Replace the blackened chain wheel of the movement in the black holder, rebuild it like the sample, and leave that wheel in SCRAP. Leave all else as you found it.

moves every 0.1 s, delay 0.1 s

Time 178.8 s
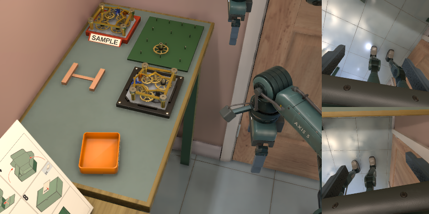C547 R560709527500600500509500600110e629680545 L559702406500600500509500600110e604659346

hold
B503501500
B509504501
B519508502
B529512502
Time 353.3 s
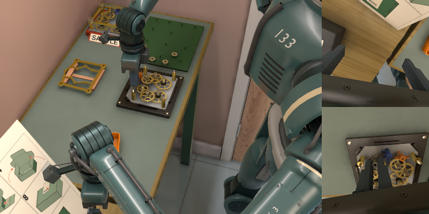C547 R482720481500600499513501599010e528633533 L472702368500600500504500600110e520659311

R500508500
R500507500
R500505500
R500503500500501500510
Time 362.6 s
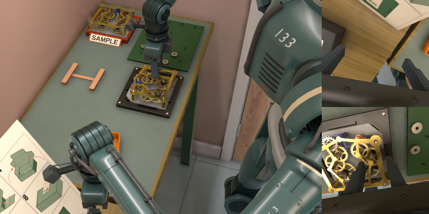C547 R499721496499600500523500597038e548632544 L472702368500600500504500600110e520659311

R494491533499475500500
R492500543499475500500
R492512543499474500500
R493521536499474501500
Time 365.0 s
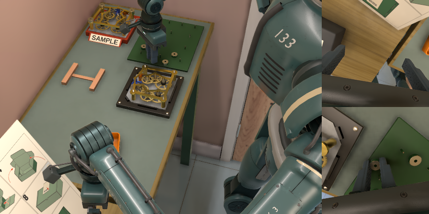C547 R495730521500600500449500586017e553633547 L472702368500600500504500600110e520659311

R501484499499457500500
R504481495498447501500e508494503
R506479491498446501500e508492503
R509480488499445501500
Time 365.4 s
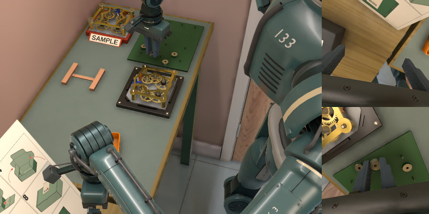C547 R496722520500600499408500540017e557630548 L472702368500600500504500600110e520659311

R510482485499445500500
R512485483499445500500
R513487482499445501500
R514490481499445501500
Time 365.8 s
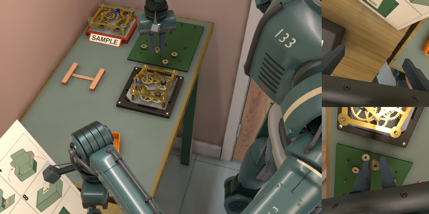C547 R501715513501600500408500460017e560629549 L472702368500600500504500600110e520659311

R515493480499446500500e501497501
R515495479498446500500e498496501
R514496479498445500500
R514498480499445500500
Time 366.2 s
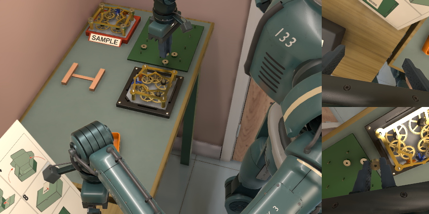C547 R507712504500600500466500406017e560628549 L472703368500600500504500600110e520659311

R514500482499446500500
R511502486498446500500
R507503490498449500500e496499500
R503502495499468501500e496497500
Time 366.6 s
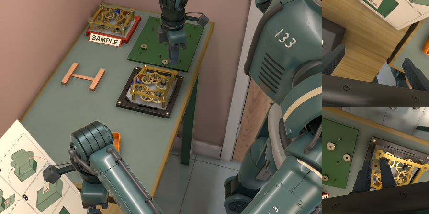C547 R512712496501600500544500410017e558629548 L472702368500600500504500600110e520659311

R501501499499488500500
R500500500
hold
R500501500
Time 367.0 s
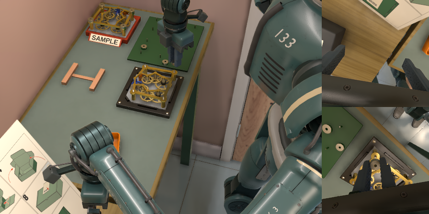C547 R512713496501600500561499421017e558628548 L472702368500600500504500600110e520659311

R500509500
R500516500
R501516500
R501511500
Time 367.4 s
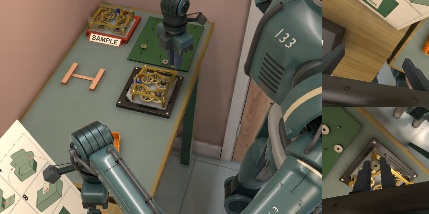C547 R512717496501600500561499421017e556629547 L472702368500600500504500600110e520659311

R500508500
R499507500501505501500
R500505500501525500500
R500502500501547500500
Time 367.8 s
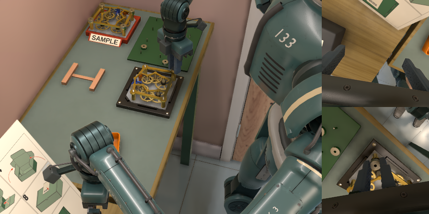C547 R512721496500600500555500416018e555630547 L472702368500600500504500600110e520659311

R500500500501558499500
R500500500502560499500
R500500500502560499500e499500500
R500500500502560499500
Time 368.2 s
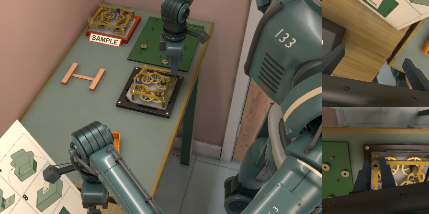C547 R512721495500600500474500403017e556631547 L472702368500600500504500600110e520659311

R500500501502560499500
R500500501502561499500
R500500501502560499500
R499500501503560498500
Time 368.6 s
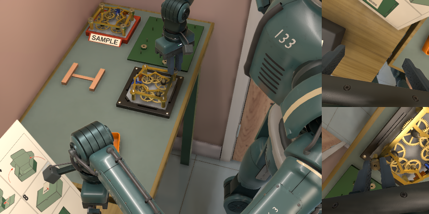C547 R512721495499600499409499460017e557633548 L472702368500600500504500600110e520659311

R499500501502560498500e496500498
R500500501502560499500
R500500501502561499500
R500500501502561499500
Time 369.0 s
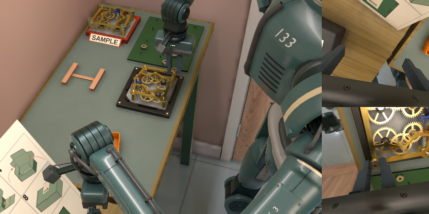C547 R512721495499600499411500545017e557633548 L472702368500600500504500600110e520659311

R500500501502560499500
R500500502502560499500
R500500502502561499500e499499500
R500500502502561499500
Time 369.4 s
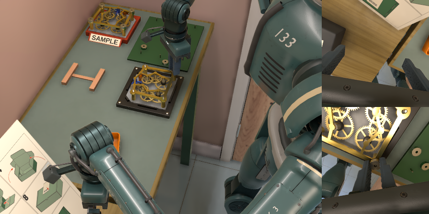C547 R512721495499600499480500598017e558634548 L472702368500600500504500600110e520659311

R500500502502560499500
R500500502502560499500
R500500502502560499500
R500500502502556499500
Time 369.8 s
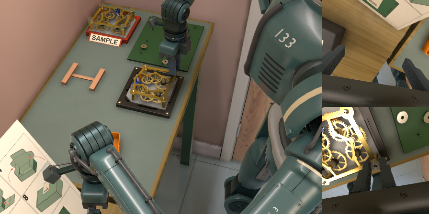C547 R512721495500600499555501584017e558634548 L472702368500600500504500600110e520659311

R500500501502536500500
R500500501502514500500
hold
hold
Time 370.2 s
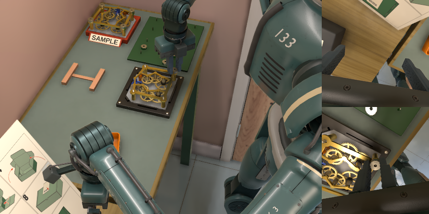C547 R512721495499600500590501543017e558635548 L472702368500600500504500600110e520659311

R500500501500500499511
hold
hold
R500500500501499500500
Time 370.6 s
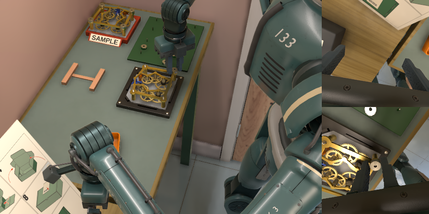C547 R512721496500600500590500543027e558635548 L472702368500600500504500600110e520659311

R500500500501495500500
R500500500499476500500
R500500500498455500500e498495500
R500500500499445501500
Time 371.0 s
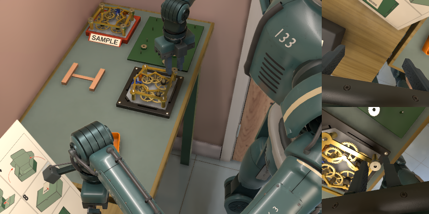C547 R512721496500600500577500564028e558635548 L472702368500600500504500600110e520659311

R500500499499443501500
R501500499498442500500
R500500500498442500500
R500500500499442500500
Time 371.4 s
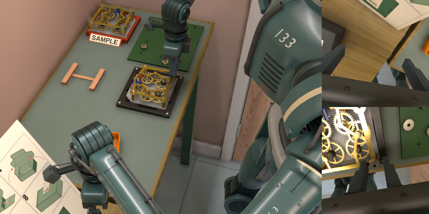C547 R512721496500600500514500599028e558634548 L472702368500600500504500600110e520659311

R500500500499442500500e496497499
R500500500499443501500
R500500500498443501500
R501500500498442500500
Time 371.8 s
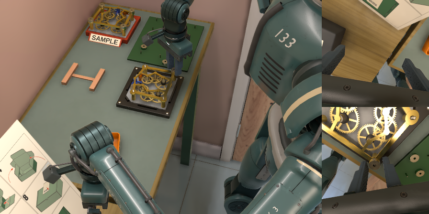C547 R512721496499600500427500568028e557633548 L472702368500600500504500600110e520659311

R500499500499442500500e497498499
R499499500499442501500
R500500500499442501500
R500501500499443500500e496498499
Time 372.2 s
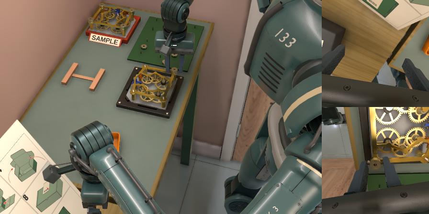C547 R512721496500600500400500499028e557633547 L472702368500600500504500600110e520659311

R500500500499442500500
R499499500498442500500
R501500500498443500500e497496499
R500500500498443501500
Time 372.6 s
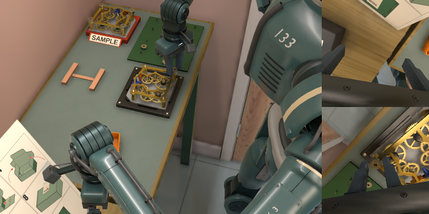C547 R512721496501600500443500418028e555631547 L472702368500600500504500600110e520659311

R500500500498442501500
R500500500499442500500
R500500500499446500471
R500500500499466501500
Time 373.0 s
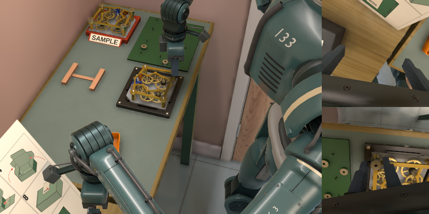C547 R512721496501600501524500403028e555631547 L472702368500600500504500600110e520659311

hold
R500500501500498500500
R500500501500504499500
R500500501501525500500e499498500
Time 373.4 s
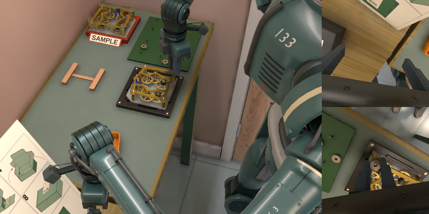C547 R512721495500600500543500410017e555631547 L472702368500600500504500600110e520659311

R500499501501548500500
R500500501502559499500
R500500501502561499500
R500500501502560499500
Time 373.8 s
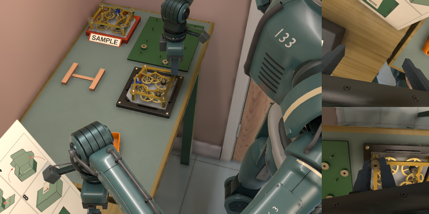C547 R512721495500600499476499403017e556632547 L472702368500600500504500600110e520659311

R500500501502560499500
R500500501503560499500e499501500
R500500501503560499500
R500500501502560499500
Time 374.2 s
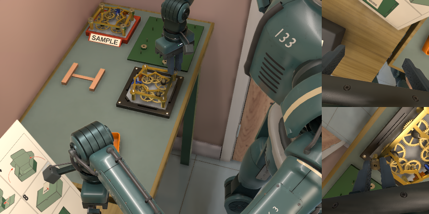C547 R512721495500600499415499448017e557632547 L472702368500600500504500600110e520659311

R500500501502561499500
R500500501502561498500e498499500
R500499501502560498500
R500499501502560499500
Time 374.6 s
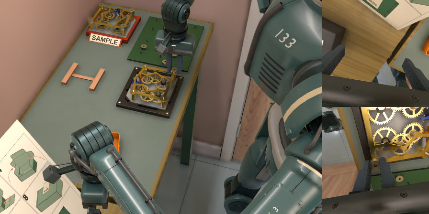C547 R512721495499600499410500544017e557633548 L472702368500600500504500600110e520659311

R500499501502560499500
R500499501502560499500
R500499501502560499500
R500499501502560500500e501499501
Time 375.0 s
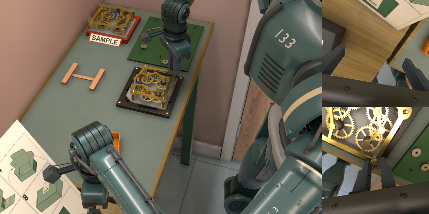C547 R512721495500600500478500597017e558634548 L472702368500600500504500600110e520659311

R500499501502561500500
R500499501502561499500
R500500501502560499500
R500500501502560499500
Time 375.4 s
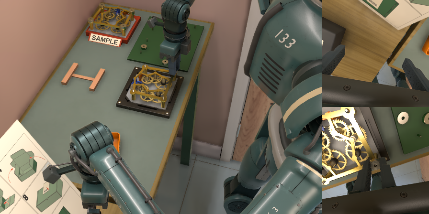C547 R512721495500600499562501578017e558635548 L472702368500600500504500600110e520659311

R500500501502556499500
R500499501502536500500
Re498497500
R500499501501502500500
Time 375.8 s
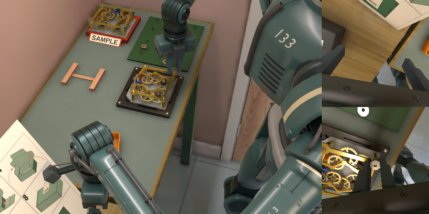C547 R512721495499600500597501525017e558635548 L472702368500600500504500600110e520659311

hold
R500499501500500499510
hold
hold
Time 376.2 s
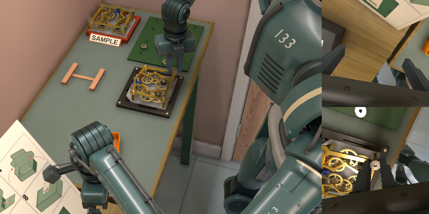C547 R512721496500600500597500524026e558635548 L472702368500600500504500600110e520659311

R500500500501499500500
R500501499501495500500
R500501499499476500500
R500500500498455500500
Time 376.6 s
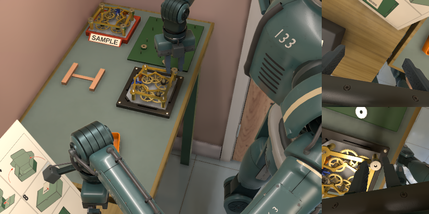C547 R512721496500600501595500531027e558635548 L472702368500600500504500600110e520659311

R500500500499445501500
R500500500499443501500
R501500500499442500500e498496500
R500500500498442500500
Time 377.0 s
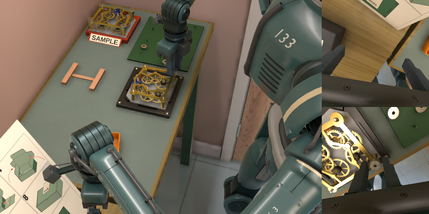C547 R512721496499600500544500590027e558634548 L472702368500600500504500600110e520659311

R500500499498442500500
R500500500499442500500
R500500500499442501500
R500500500498443501500e499496500
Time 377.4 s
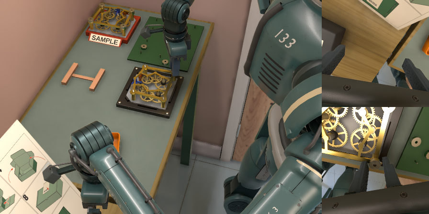C547 R512721496500600500460500592027e557634548 L472702368500600500504500600110e520659311

R501500500498443500500
R500499500499442500500
R500500500499442500500
R499500500499442501500
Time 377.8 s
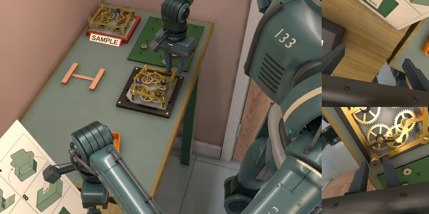C547 R512721496500600499405500530027e557633547 L472702368500600500504500600110e520659311

R500500500499442501500e497497499
R501500500499442500500
R500500500498443500500
R500500500498443500500
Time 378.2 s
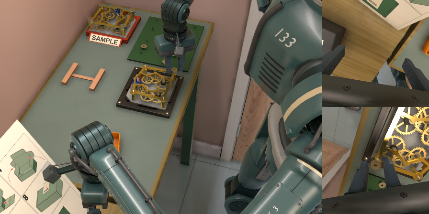C547 R512721496501600500415501448027e556632547 L472702368500600500504500600110e520659311

R500500500498442501500e497496499
R500500500498442501500
R500500500499442501500
R500500500499446500472
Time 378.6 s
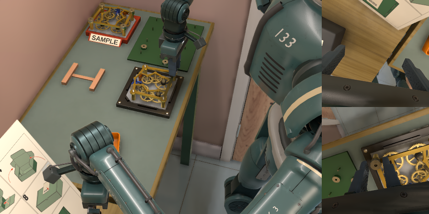C547 R512721496500600500484500401027e555631547 L472703368500600500504500600110e520659311

R500500500499466500500
hold
hold
R500500500500504500500
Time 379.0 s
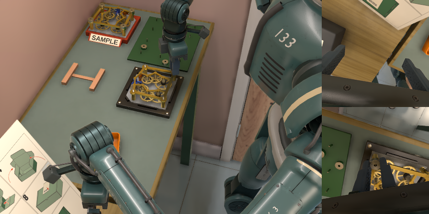C547 R512721495500600500524500403018e555631547 L472702368500600500504500600110e520659311

R500500500501525500500
R500500500501547500500
R500500500502558499500e499500500
R500500501502560499500
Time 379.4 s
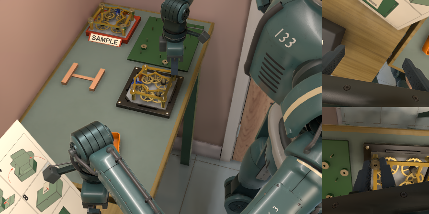C547 R512721495500600500489500401017e556631547 L472702368500600500504500600110e520659311

R500500501502560499500
R500500501502560499500
R500500501502560499500
R500500501502560499500
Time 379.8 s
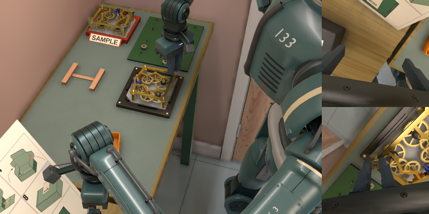C547 R512721495500600499410499455017e557633548 L472702368500600500504500600110e520659311

R500500501502561498500e498501499
R500500501502561498500
R500500501502560498500
R500500501502560499500
